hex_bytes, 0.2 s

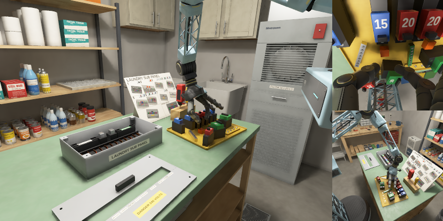R 194 334 924, 33 92 -22, 80 -14 59, 34, tips 0 -30 175, 30 125 156, 0 27 178, -30 125 156. Camera 424, 0 31 95, 100 -1 0

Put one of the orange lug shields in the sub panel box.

8367D588D7EB8077CEC77800800800800800800800800800800800800
